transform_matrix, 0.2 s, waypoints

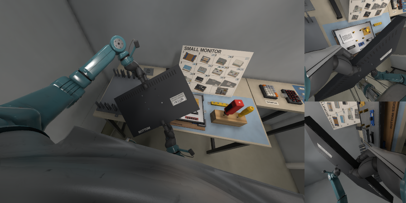R 302 22 193, 35 60 72, 82 18 -54, 0, tips 15 38 123, 21 51 125, 5 51 126. L 414 140 292, -72 -62 -31, -52 19 83, 0, tips 16 -41 124, 21 -53 125, 5 -53 125. Base. Head 16 58. Camera 92 18 703, 51 14 -85, 27 -96 0
right matrix: 0.451 0.822 0.347 0.302 -0.781 0.175 0.600 0.022 0.433 -0.541 0.721 0.193; gripper: 0.000; thumb: 0.015 0.038 0.123; index: 0.021 0.051 0.125; middle: 0.005 0.051 0.126
left matrix: 0.459 -0.520 -0.721 0.414 -0.761 0.188 -0.620 0.140 0.458 0.834 -0.309 0.292; gripper: 0.000; thumb: 0.016 -0.041 0.124; index: 0.021 -0.053 0.125; middle: 0.005 -0.053 0.125
base: 0.000 0.000 0.000
head: 0.272 1.013

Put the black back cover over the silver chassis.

right matrix: 0.451 0.826 0.337 0.302 -0.780 0.183 0.598 0.022 0.433 -0.533 0.727 0.194; thumb: 0.020 0.072 0.105; index: 0.019 0.029 0.112; middle: 0.005 0.037 0.117
left matrix: 0.459 -0.518 -0.721 0.415 -0.761 0.190 -0.621 0.141 0.459 0.834 -0.307 0.292; thumb: 0.016 -0.039 0.124; index: 0.022 -0.054 0.125; middle: 0.006 -0.054 0.125
